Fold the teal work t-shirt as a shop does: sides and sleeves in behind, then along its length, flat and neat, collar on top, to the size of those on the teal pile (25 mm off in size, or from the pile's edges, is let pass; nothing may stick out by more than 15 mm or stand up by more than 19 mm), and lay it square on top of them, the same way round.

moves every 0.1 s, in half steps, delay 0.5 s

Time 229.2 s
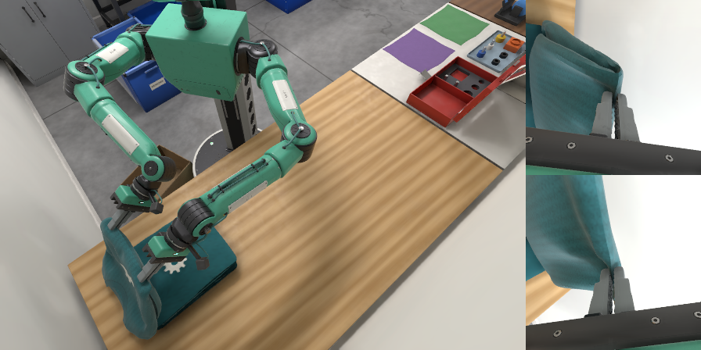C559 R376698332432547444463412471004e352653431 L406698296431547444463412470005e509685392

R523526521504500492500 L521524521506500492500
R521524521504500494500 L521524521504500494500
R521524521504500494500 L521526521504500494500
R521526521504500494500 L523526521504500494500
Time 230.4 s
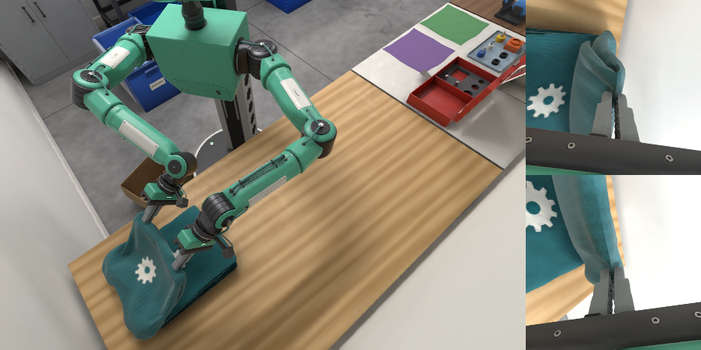C559 R391715344439561449453421462004e354659429 L421716307438561450453420462005e524688397

R521526521504500494500 L521524521504500494500
R521526521504500494500 L521526521504500494500
R521526519504500494500 L521526521504500494500
R521524521504500494500 L521526521504500494500
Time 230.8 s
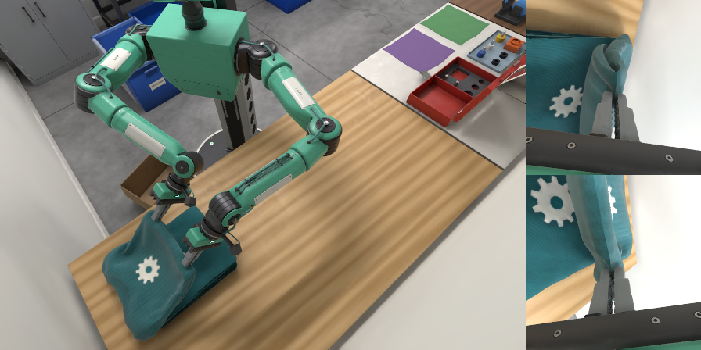C559 R396721348441564451450423460004e355661428 L426722311440564452450424459005e528689399

R521526521504500494500 L521524521504500494500
R521526521504500494500 L521524521504500494500
R521524521504500494500 L521524521504500494500
R521524521 L523524521
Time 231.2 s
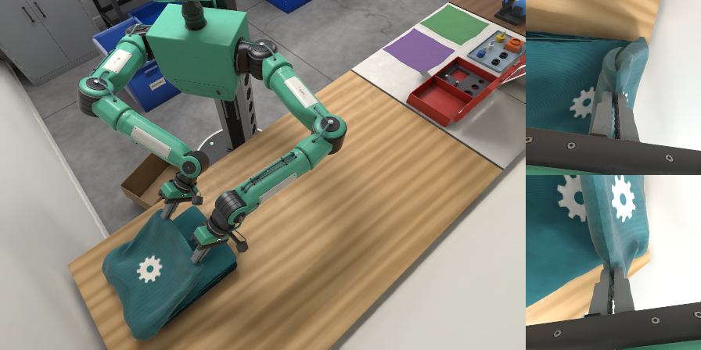C559 R401728352443568453447427457004e356665427 L431728315443568454447427457005e532690401

R523524521502500496500 L523522519502500496500
R523524521504500494500 L521524519504500494500
R519520519504500494500 L519520519504500494500e510496507
R515518517 L517518519
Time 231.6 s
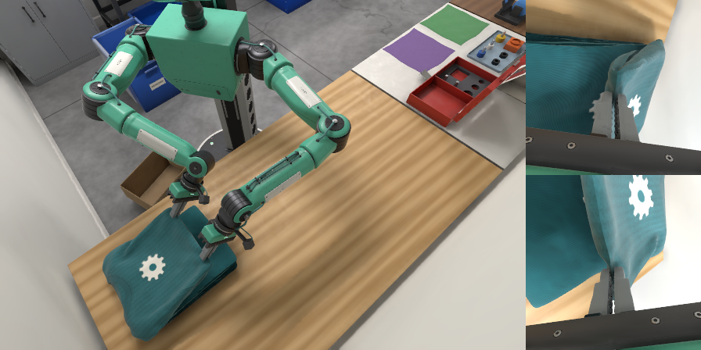C559 R405734356446572456444430455004e358668426 L436734319446572456444431455005e536691403

R511514515502500496500 L511512515502500496500
R507508512 L507508510
R504502506 L504502506
L502500504
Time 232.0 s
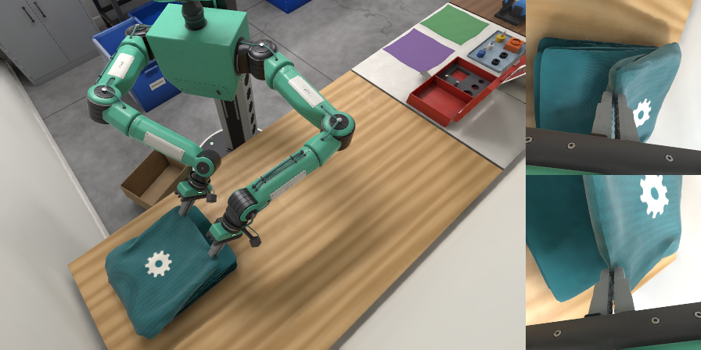C559 R411739360449574458442433453004e360671425 L441739323448575458442433453005e540693406

R500498504
hold
hold
hold
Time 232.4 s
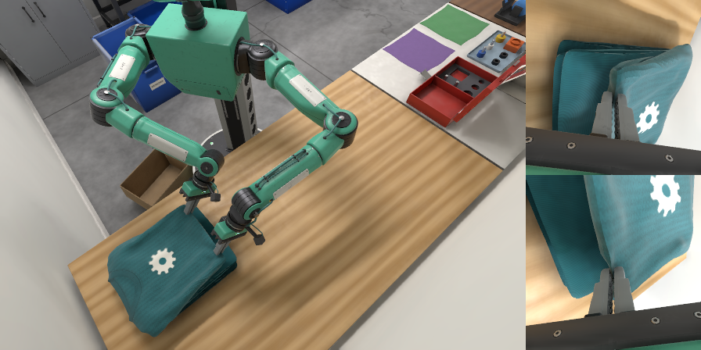C559 R413743362450576459441435452004e361673425 L443743326450577460441436452005e542692407

L498498500
L498498498
L498498500
hold
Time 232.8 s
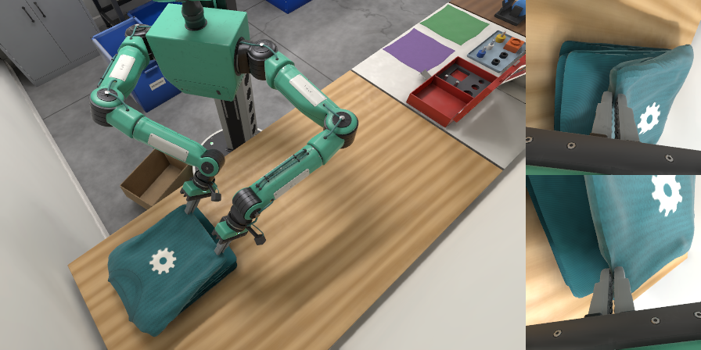C559 R414743363450576459441436452004e361673425 L444743326450577460441436452005e542692408

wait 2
R500500504 L502500504
R504502504 L504502506
R506506506 L506504508
R508508508 L508506508
R509508511 L509508511
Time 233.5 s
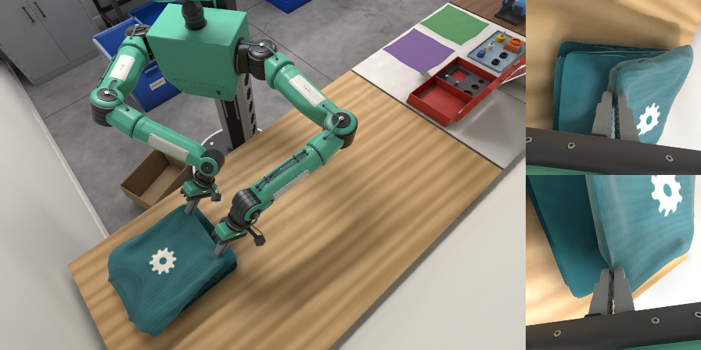C559 R414743363450576459441436452004e361673425 L444743325450577460441436452005e542692407

R511510513 L511510513
R513510513502502500500 L513510513
R513510513 L513508513
R513510513 L513508513
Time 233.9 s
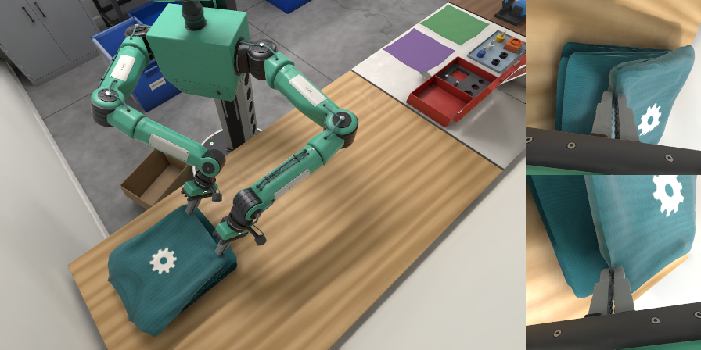C559 R414744363450576459441436452004e362674425 L445744326450577460441436452005e542693408

R511508513 L513508513
R511506513 L511508513
R509504511 L509506511
R508504508 L508502508
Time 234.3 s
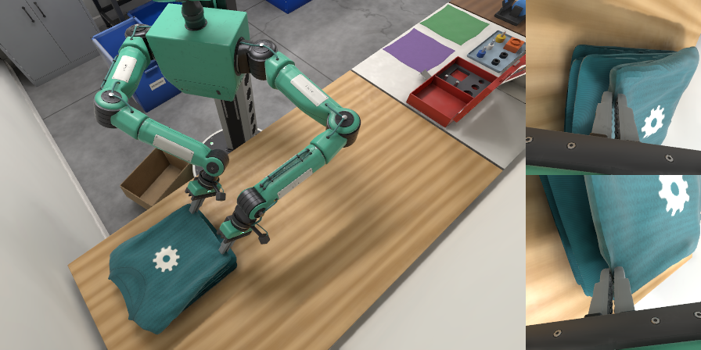C559 R417746365450577459440436452004e364675425 L447747328450577460441436452005e545694410

R506502506 L506500506
hold
hold
L500498504
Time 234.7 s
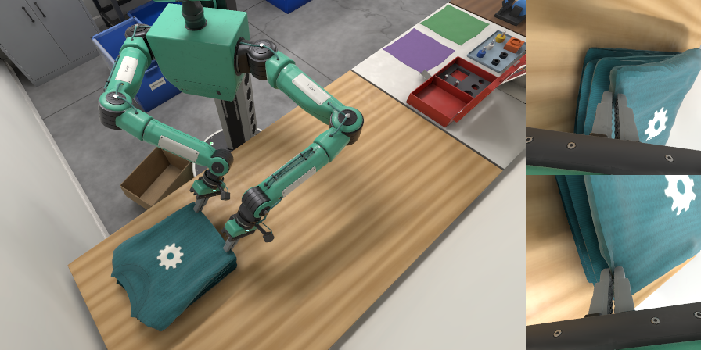C559 R420748367450577460440436452004e366677425 L450749330450577460441436452005e547694412

hold
hold
hold
hold
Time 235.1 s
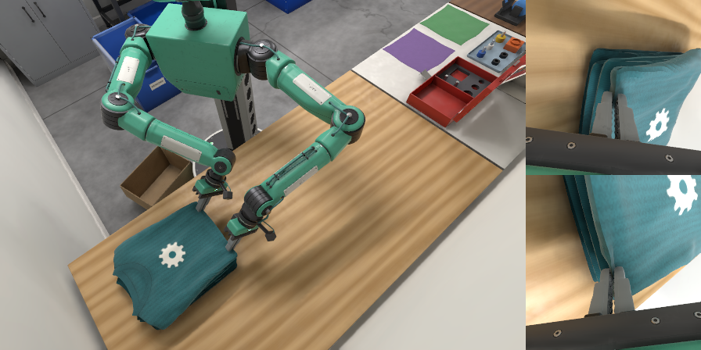C559 R421749368450577460440436452004e368677425 L451750331450577460441436452005e549695413

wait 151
R498498502500500498514 L498496502500500500513
R498496502
R496496502500500500500 L496496500
R498496502 L498496502
R507496510 L507496510
R519496519 L519496519
R527496526498500498500 L527494524
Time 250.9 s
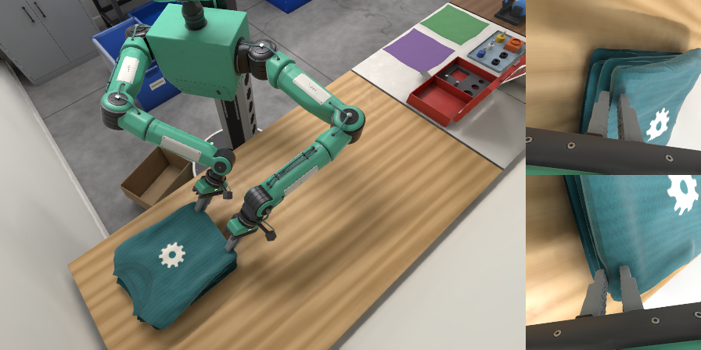C559 R421749368450577460440436452018e367677425 L451750331450576460441436452018e549695413

R525492523498500494500 L525490523500500498500
R515470515497498488500 L519468513504500492500
R506446506493498480500 L512442501509502488500
R502428504493498476500 L508424494509502488500e487468485
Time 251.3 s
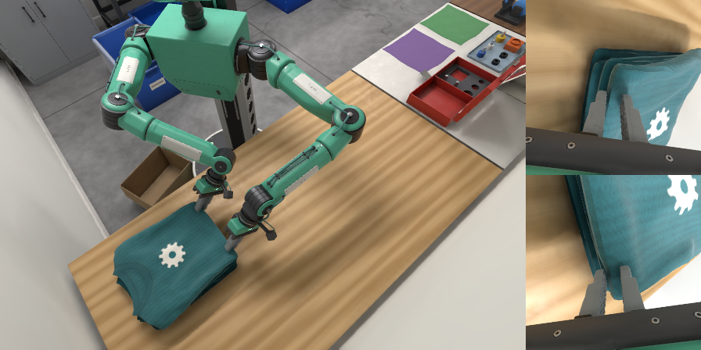C559 R422749369450577460440436452018e368677425 L452750332450577460441436452018e549694413

R502420504494498474500 L508418494509500488500
R502426500492496473500 L508424494509500488500
R498436496489494475500 L504436492507500488500
R493442490489494475500 L497444486505500488500
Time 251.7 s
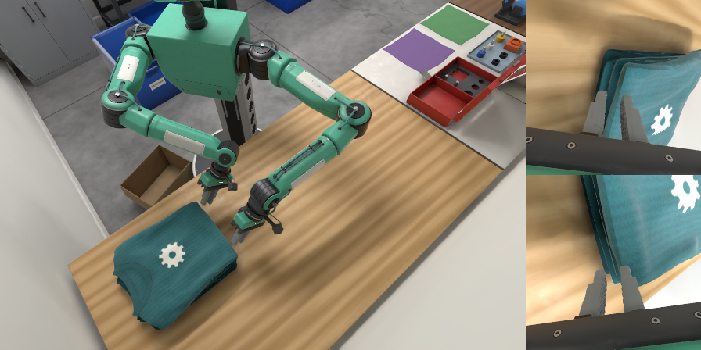C559 R427745372455579458437439453018e368676425 L458745335452579461439439450018e553693417

R487444483489494475500 L489446483505500488500
R481444479489494475500 L483448479505498488500e456468467
R475444475489494475500 L479448475505498488500
R468446468489492475500 L476448473505500488500
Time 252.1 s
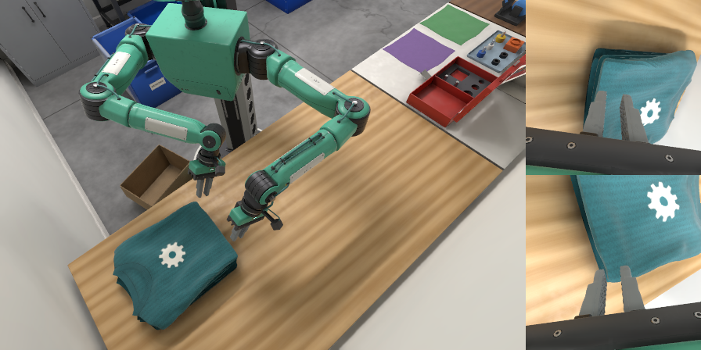C559 R428729372472583452427449454018e357668426 L460729333459585467434447447018e551686415

R464448464489492475500 L470452470505500488500
R458450460489492475500 L464456464505500490500
R455450455489494475500 L458456462505500490500
R449452449489494475500 L454460459505498488500
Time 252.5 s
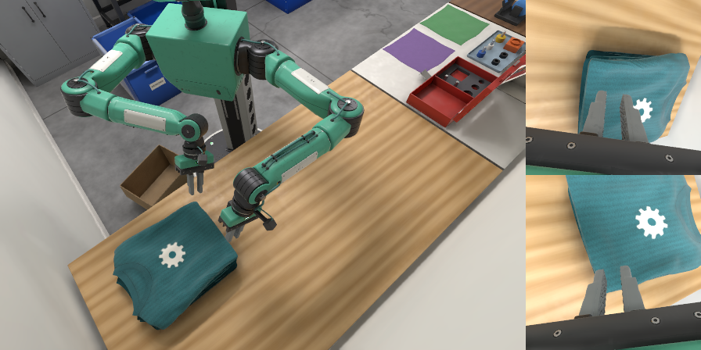C559 R425717368490582444420460455018e344665429 L457718328467589470430455444018e544681409

R447456447487494475500 L452462457505498488500e402470466
R447462449489494477500 L452470459505500490500e401472472
R453468455491494479500 L456476465502500492500
R464476466493496486500 L467482474500500494500
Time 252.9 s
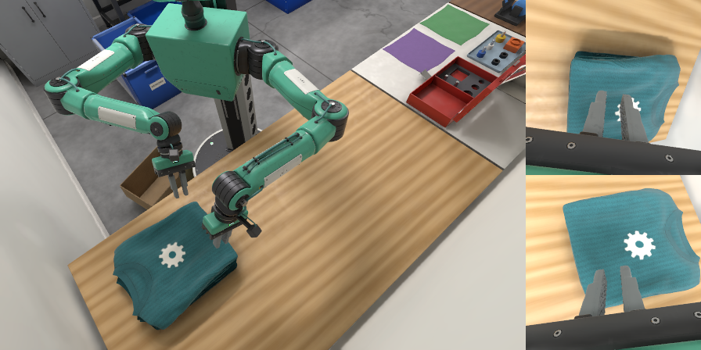C559 R416706359508578438417471453018e330666432 L451708320474593474426463443018e531674402

R475482477495498490500 L477488483500500494500
R487488489 L488492491
hold
hold
